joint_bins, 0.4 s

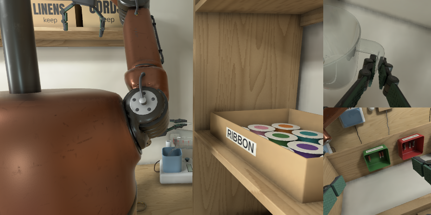R joints 143 33 -81 47 125 -107 54, 548 6 820, 29 17 -94, -3 98 17, 138. L joints 70 -13 -62 47 33 4 -66, 633 -475 357, 34 -94 0, 0 0 100, 8. Torso joints 560. Camera -434 -209 634, 98 -13 -17, -14 -99 -2

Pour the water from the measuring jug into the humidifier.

128 128 128 128 128 128 128 255 107 123 160 135 115 126 119 0 128
